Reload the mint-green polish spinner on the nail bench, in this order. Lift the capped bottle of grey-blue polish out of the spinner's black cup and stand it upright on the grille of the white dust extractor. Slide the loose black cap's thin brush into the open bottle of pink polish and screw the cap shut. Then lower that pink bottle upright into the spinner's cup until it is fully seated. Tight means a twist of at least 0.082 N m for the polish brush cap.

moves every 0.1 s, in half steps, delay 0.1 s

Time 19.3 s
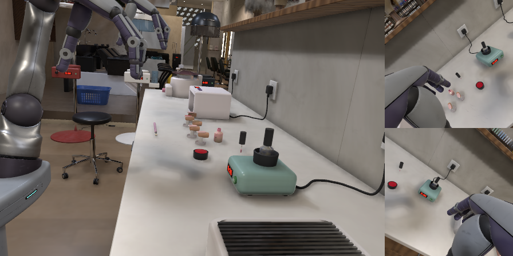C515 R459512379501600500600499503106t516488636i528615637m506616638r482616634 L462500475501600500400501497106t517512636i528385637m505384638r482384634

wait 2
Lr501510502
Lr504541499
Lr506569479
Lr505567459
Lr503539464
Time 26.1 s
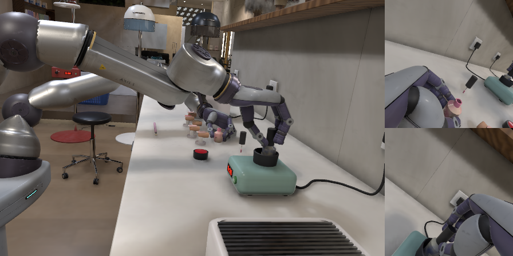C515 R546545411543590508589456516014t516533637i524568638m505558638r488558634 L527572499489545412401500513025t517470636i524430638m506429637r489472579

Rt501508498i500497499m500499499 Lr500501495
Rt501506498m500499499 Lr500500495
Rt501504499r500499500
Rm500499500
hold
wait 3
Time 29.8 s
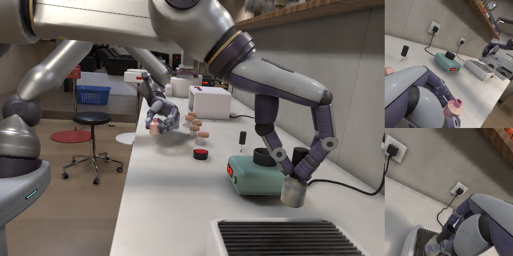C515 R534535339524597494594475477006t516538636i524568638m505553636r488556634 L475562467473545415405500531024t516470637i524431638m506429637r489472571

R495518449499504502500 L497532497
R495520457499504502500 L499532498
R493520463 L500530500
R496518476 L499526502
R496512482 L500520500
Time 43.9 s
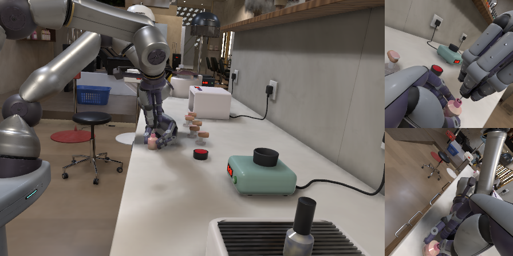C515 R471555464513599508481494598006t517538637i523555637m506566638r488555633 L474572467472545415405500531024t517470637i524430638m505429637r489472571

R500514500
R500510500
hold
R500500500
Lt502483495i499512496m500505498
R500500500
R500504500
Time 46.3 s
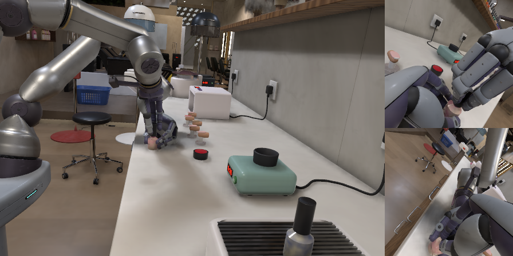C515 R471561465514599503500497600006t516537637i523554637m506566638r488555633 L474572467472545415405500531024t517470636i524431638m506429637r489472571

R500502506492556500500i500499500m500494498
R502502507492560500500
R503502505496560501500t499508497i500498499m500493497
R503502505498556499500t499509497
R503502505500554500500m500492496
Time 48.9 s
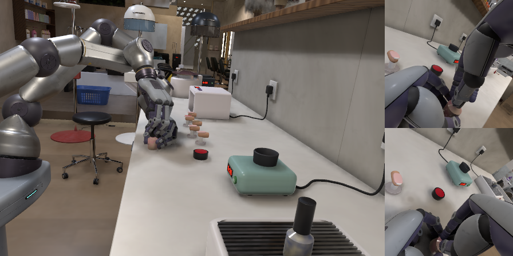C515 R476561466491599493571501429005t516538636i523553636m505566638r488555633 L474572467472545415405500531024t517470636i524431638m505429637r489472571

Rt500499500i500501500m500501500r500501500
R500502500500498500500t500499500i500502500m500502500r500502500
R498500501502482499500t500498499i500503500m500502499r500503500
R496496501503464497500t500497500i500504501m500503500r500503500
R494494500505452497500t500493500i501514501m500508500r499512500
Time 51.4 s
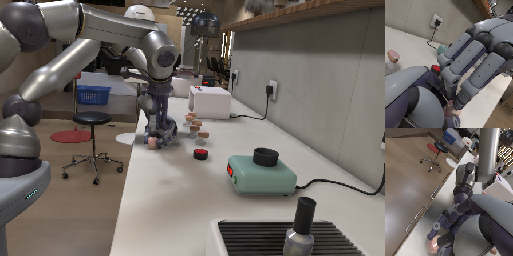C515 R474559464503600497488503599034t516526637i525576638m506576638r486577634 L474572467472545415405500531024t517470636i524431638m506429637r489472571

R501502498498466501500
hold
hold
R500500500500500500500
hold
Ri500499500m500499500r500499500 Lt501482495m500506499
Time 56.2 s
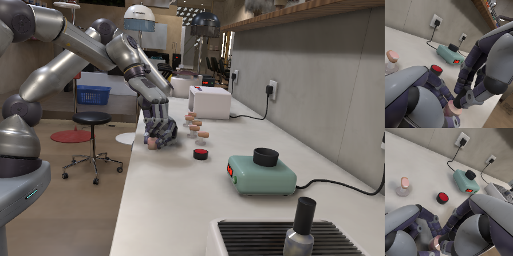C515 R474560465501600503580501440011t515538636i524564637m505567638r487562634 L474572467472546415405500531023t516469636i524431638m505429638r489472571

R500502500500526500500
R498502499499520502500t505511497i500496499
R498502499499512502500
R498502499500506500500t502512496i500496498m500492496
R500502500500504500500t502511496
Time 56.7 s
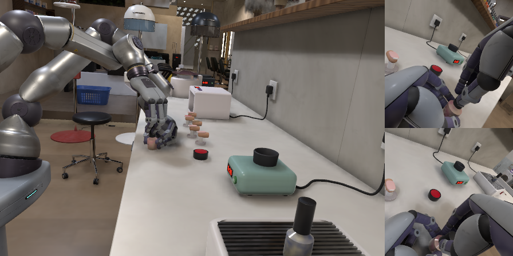C515 R474560465501600503567501426010t517539636i523562637m505568638r487562634 L474572467472545415405500531023t516470636i524431638m506429638r489472571

R500502500500504500500i500496499m500491497r500499500
Rt502514496i500495499m500490497
R498500499499502502500t502519494i499492498m500489496
Rt502517494i499493497
Rt502514495i500495498m500490496r500499500
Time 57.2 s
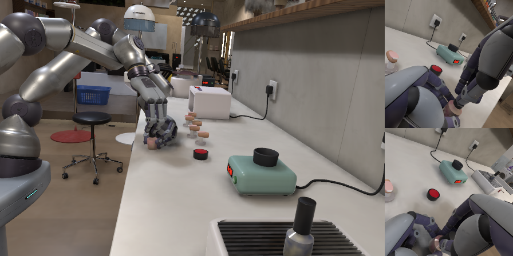C515 R474560465501600503565501424009t517540636i523562637m505568638r487561634 L474572467472545415405500531023t516470636i524431638m505429638r489472571

R498502499500500500500t502510497i500498499m500492497
Rt502507498i500499500
Rt501506498i500499500m500493497
R500502500t501504499i500499500m500495498
R500504500t500501500m500499500
Rt500500499i500501500m500501500r500501500 Lt504472491m500512495
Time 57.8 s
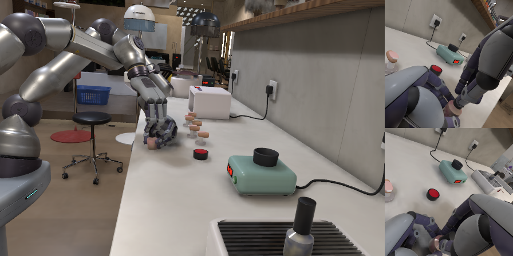C515 R474560465501600503565501424010t517538636i523562637m505568638r487560634 L474572467472545415405500531023t516470636i524431638m505429638r489472571

Rt500499500i500502500m500502500r500502500
R498504499500494500500t500499500i500503500m500502500r500503500
R498500499500478500500t500498500i500503500m500502500r500503500
R500496500498460501500t500493500i501507500m500506500r499509500
R500498500498446501500t500489500i501511500m500506499r499509500
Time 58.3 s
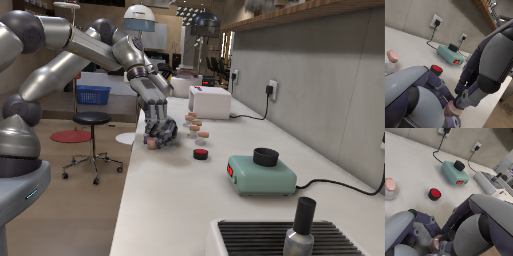C515 R474560465501600503570501429016t517536636i524566638m505571639r487563634 L474572467472546415405500531023t517470637i524431638m506430637r489472571

R500498500500440500500t500492500i501510500r499510500
R501498498500438500500i500504500r499508500
R501500498500440500500
R500498500500446500500
R499498502500458500500
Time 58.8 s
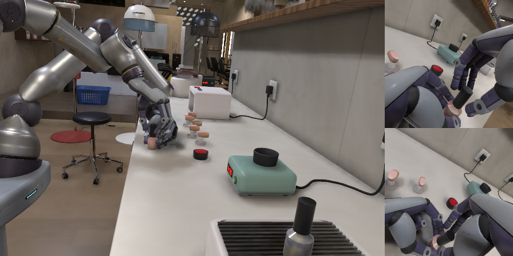C515 R474560465499600500598501480034t517526636i525576638m505577638r486577634 L474572467472545415405500531023t517470637i524431638m506430637r489472571

R500500500500478500500
hold
hold
R500500500502500501500t500503500i500498500m500496500r500496500
Rt500509500i499492500m500491500r501491500
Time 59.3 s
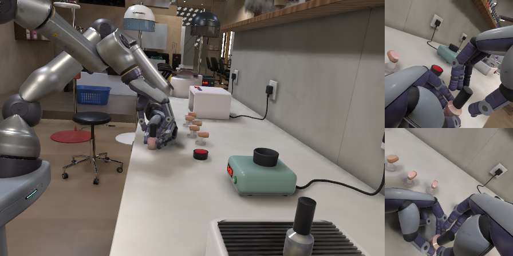C515 R474560465499600500600501494034t517526636i525576638m505577638r486577634 L474572467472545415405500531023t517470637i524431638m505430637r489472571

Rt500511500i499490500m500490500r501490500
Rt500503500i500499500m500499500r500496500
Rt500498500i500501500m500499500
Rt500502500i500497500m500498500r500498500 Lt502471490i499517494
Rt500503500i500496500
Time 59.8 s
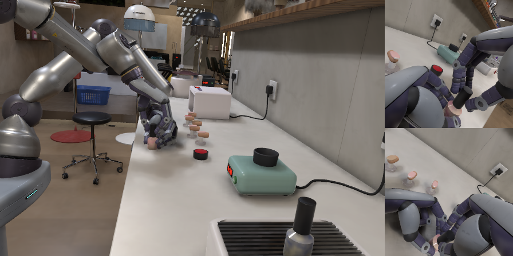C515 R474560465499600500600501494020t517533636i524570638m506569638r487568634 L474572467472545415405500531023t517470637i524431638m506430637r489472571

Ri500496500r500498500
Rt500506498i500497499m500498499r500496500
Rt501513496i499493497m500496498
Rt501514496i499493497
Rt501514495i499491497m500496498
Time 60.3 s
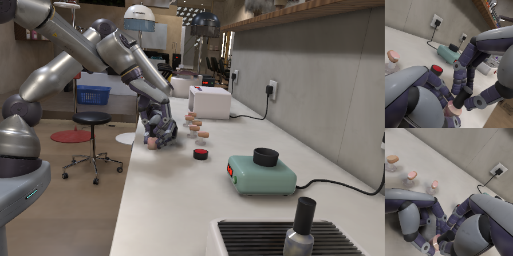C515 R474560465499600500600501494013t517537636i524567637m505566637r487563634 L474572467472545415405500531023t517470637i524431638m505430637r489472571

Rt502516495i499490497m500495498
hold
Ri499489497m500494498r500499500
R500498500500504500500t501517494i499489496
R500500500500516500500
R500500500500528500500t501516495r500499500
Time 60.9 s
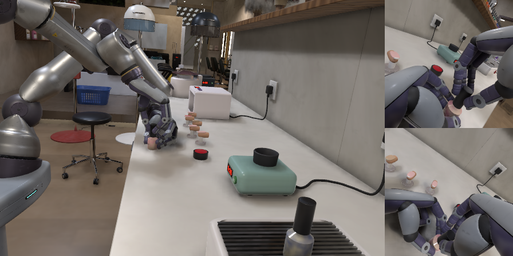C515 R473560465499600500600501491011t517538636i524566637m506565637r487562634 L474572467472545415405500531023t517470637i524431638m505430637r489472571

R500500500500536500500
R500500500500538500500t503513496i499492498
R500500500500540500500m500495498
R499500502500540500500t505512497i499493498
R499500502500538500500
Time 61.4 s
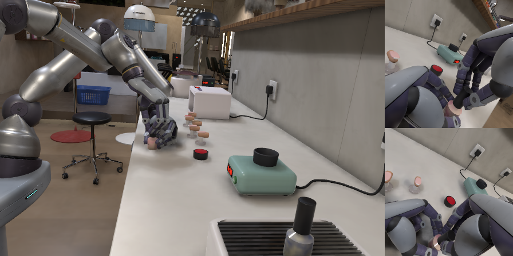C515 R474560465500600502591501458011t514538636i524565638m505566638r487561634 L474572467472545415405500531023t517470637i524431638m505430637r489472571

R500500500500532500500t506513496
R500500500498522499500t505512496i500495498m500493497
R500502500498514499500t504509497i500496498m500494497
R501500498500510500500t505510497m500493497
R501500498500508500500t505512497i500495499
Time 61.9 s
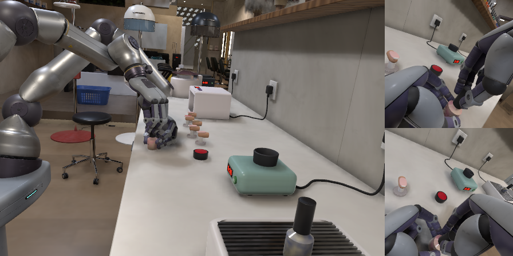C515 R474560465500600502579501439011t515538636i524564637m506567638r487561634 L474572467472545415405500531023t516470637i524431638m505430637r489472571

R500500500500508500500t506516495i499493498m500491497
R500500500500508500500t506518494i499492497m500491496
R498500499500506500500t506516494i499493497
R500500500500500500500t506513495i500495498 L500500500500500500500
Rt505513496
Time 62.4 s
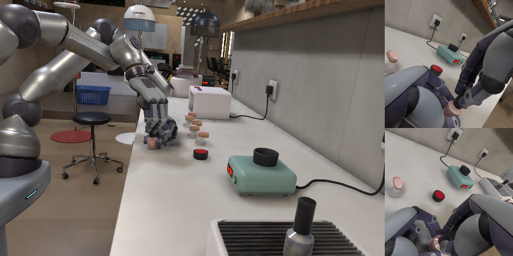C515 R474560465501600502575501434011t516538636i524564637m505567638r487561634 L474572467472545415405500531023t516470637i524431638m506430637r489472571

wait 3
Rt500511497m500492497
Rt500505498i500498499m500496498
R500502500t500500499i500501500m500501500
Rt500499500r500501500
R500502500500498500500t500499500i500502500m500501500r500502500
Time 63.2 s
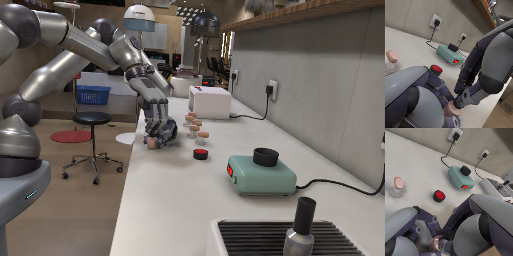C515 R474560465501600502576501435012t519538636i524564637m505568638r487561634 L474572467472546415405500531023t516470637i524431638m505430637r489472571

R500502500500490500500t500498500i500502500m500502500r500503500
R498500499498480499500t500497500i500503500m500503500r500504500
R498500499494472490500t499489501i501511501m500509500r499510500
R496502501487468480500t499488501i502516501m500510500r499515500
R494502500479466463500t499491501i501510501r499513500
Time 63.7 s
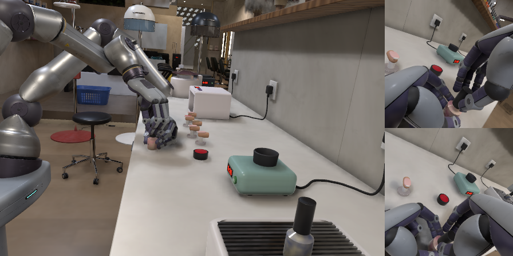C515 R474560465505600498586495449028t518530636i524573637m506575638r487570634 L474572467472546415405500531023t516470637i524431638m506430637r489472571

R491504502476466450500t499495500r499508500
R489508503480470451500t499498500
R489508503485474457500
R494504500492484475500
R498502501498494491500
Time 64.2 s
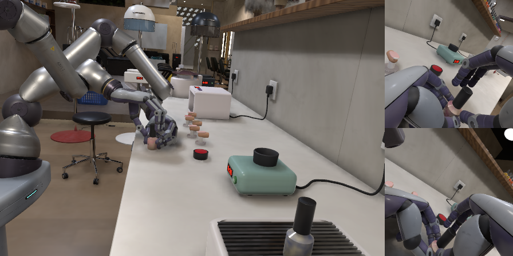C515 R473561465546588487585453478041t517523637i525580638m505580638r486581634 L474572467472545415405500531023t516470637i524431638m506430637r489472571

R502500501
hold
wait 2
Rt500506500i500495500m500494500r500495500
hold
Rt500505500i499495500m500494500r500495500
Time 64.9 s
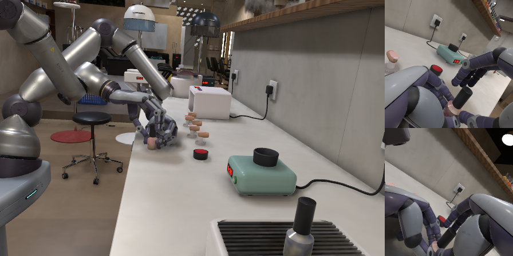C515 R473561465547587488585451478035t517526637i525577638m506577638r486578634 L474572467472545415405500531023t516470637i524431638m506430637r489472571

Rt500504500i499495500m500494500r500495500
Rt500504500i499495500m500494500r500495500
Rt500504500i499495500m500494500r500495500
Rt500504500i499494500m500494500r500495500
Rt499500500i499494500m500494500r500495500
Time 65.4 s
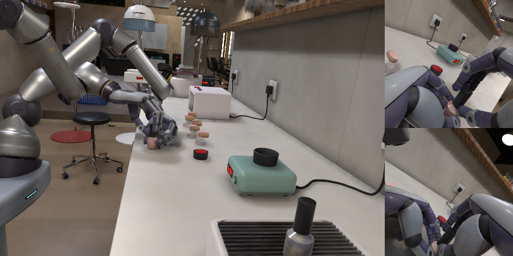C515 R473561465547587488585451478021t517531637i524570638m506568638r486571634 L474572467472545415405500531023t516470637i524431638m505430637r489472571

Ri500497500m500497500r500495500
Rt500506499i500498499m500499499r501493500
Rt501512497i500497498m500499498
Rt501515496i500495498m500497498
Rt501512496i500494498
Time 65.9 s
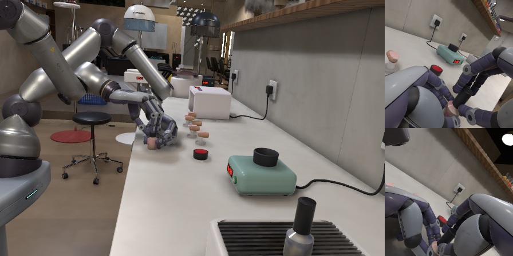C515 R473561465547587488585452478016t517533637i524567638m505565638r487561634 L474572467472545415405500531023t516470637i524431638m506430637r489472571

Rt501512497i499493498m500495498
Rt501511497
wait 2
L500502500t501485496i499509497m500506497
Lt500501500i500501500m500501500
Li500499500m500499500
Lt500501500i500498500m500498500
Lt500501500i500498500m500498500
R500498500 L499500502t500502500i500498500m500498500
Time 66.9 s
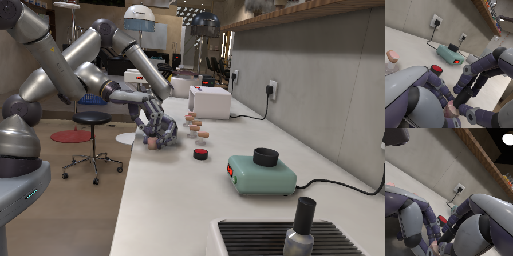C515 R473561465547588488585452478015t517534637i524566638m506565638r487561634 L474572467472545415405500531027t516472637i524429638m505428638r489472571

R500484500 L503496511t500507500i501490500m500492500r500500507
R502466501 L507490522t500511500i501485499m500485499r500499510
R505448497 L511482538t500513500i501485499m500482499r500499512
R511434490501498502500 L510476550t500508500m500491500r500498510
R531430477502496507500 L499466560m500498500
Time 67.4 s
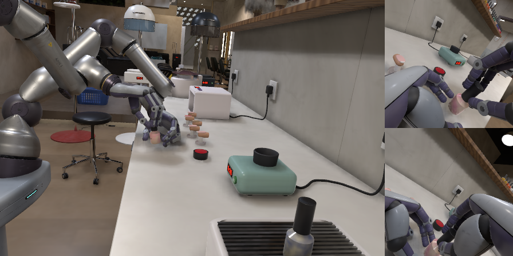C515 R473554465547587488585451478014t517535636i524565637m506564638r487561634 L476570472472546415405500531054t516483637i526414638m506412637r489472581

R554434460501496511500 L485456564r500498504
R570442448503494513500 L474450566m500501500r500499502
R575446443503492513500 L469450564
R580452438503492511500 L473456557
R580462438504490509500 L477464548
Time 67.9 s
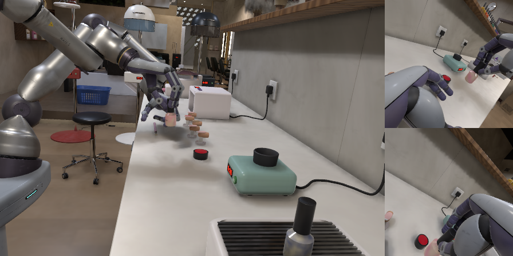C515 R490536453537592492591462482014t517535636i524565637m505564638r487561634 L470558491473546415405500531060t516487637i526410638m505410637r489469588

R582472433502490507500 L485474533
R582482433501490504500 L488484522
R582494431501490502500 L495492511
R581500428501488498500
R581504428501488498500
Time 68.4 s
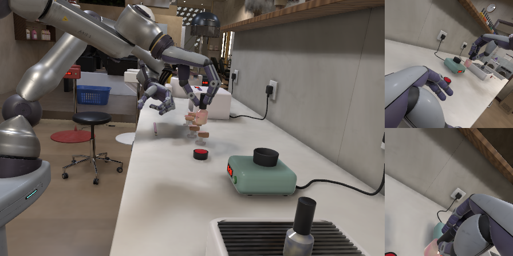C515 R512531434532595497594468491014t517535636i524565637m506564638r487561634 L467552497472546415405500531060t516487637i526410638m506410637r489469588

R580506430501488498500
R580508430501488498500
R578508432501490496500
R574512445501492498500
R570514461501494498500
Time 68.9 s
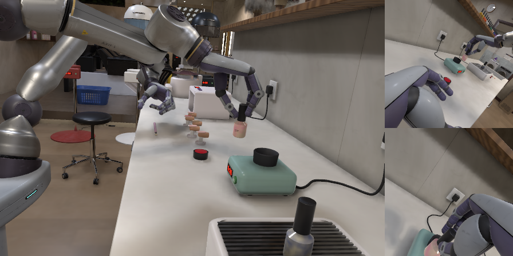C515 R531533417533594500594467500014t517535636i524565637m505564638r487561634 L467552497472546415405500531060t516487637i526410638m505410637r489469588

R555516481499496498500
R537514493
R518508501
R506502500500500500500
hold
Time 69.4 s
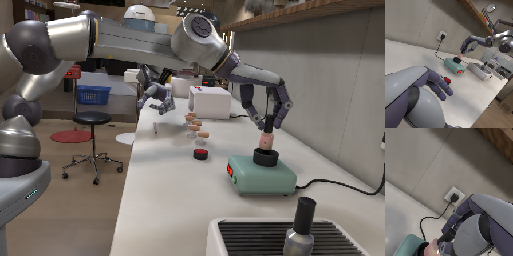C515 R544537411534594501594466503014t517535636i524565637m506564638r487561634 L467552497472546415405500531060t516487637i526410638m505410637r489469588

hold
hold
R502512501498500499500
R504524501496500501500
R505528503495500503500
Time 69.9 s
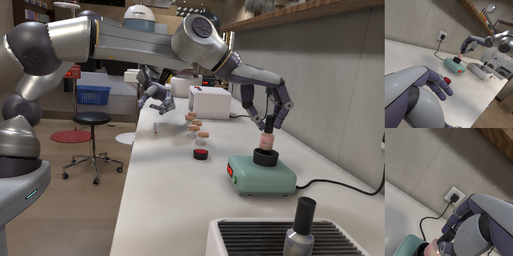C515 R544537411534594501594466504014t517535636i524565637m506564638r487561634 L467552497472545415405500531060t516487637i526410638m505410637r489469588

R503524505495500503500
R499516502
hold
hold
hold
